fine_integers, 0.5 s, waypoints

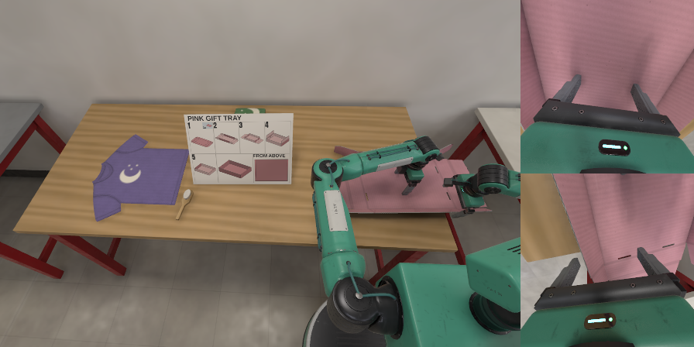R 480 -215 864, 20 0 -98, 98 4 20, 110. L 590 -79 815, 0 1 -100, -100 -4 0, 96. Base. Camera -63 437 1777, 58 6 -81, 5 -100 -4
47962,-21495,86363,20655,21612,2163,11000,59039,-7875,81479,-22651,21714,59,9586,0,0,0

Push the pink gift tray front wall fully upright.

51503,-21380,85872,20697,21647,2081,11000,59155,-7916,79988,-22857,21505,68,9591,2,-7,0
